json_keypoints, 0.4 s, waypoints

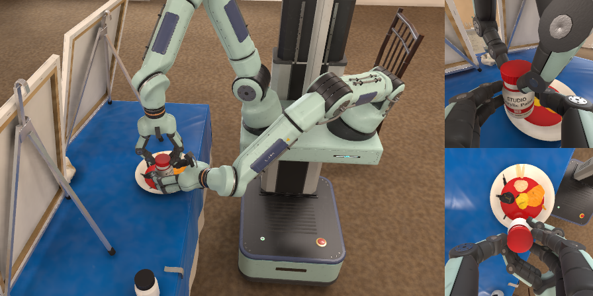R 351 -502 157, 1 0 -100, -27 96 0, 40, tips 0 -31 176, 15 31 178, -15 31 178. L 353 -495 101, -47 -80 -37, -87 50 1, 52, tips 0 38 176, 15 -36 178, -15 -37 178. Camera 1223 -240 969, -75 -6 -65, -7 100 0
{"right": {"points": [350.4, -502.4, 277.4, 359.4, -530.9, 157.4, 343.2, -473.2, 157.4], "thumb": [0.0, -31.5, 176.0], "index": [15.2, 31.3, 177.8], "middle": [-15.2, 30.6, 177.8]}, "left": {"points": [409.2, -398.8, 145.6, 322.1, -477.0, 100.8, 384.2, -513.0, 100.4], "thumb": [0.0, 37.7, 175.9], "index": [15.2, -36.4, 178.2], "middle": [-15.2, -36.8, 178.0]}}

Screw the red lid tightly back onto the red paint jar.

{"right": {"points": [349.3, -502.2, 273.8, 352.5, -524.0, 153.7, 348.2, -478.8, 154.0], "thumb": [0.0, -12.6, 170.1], "index": [15.2, 16.0, 173.9], "middle": [-15.2, 14.6, 173.0]}, "left": {"points": [409.2, -399.0, 148.9, 328.6, -481.2, 104.6, 377.7, -509.6, 104.4], "thumb": [0.0, 17.5, 170.5], "index": [15.2, -20.2, 174.3], "middle": [-15.2, -20.5, 174.2]}}
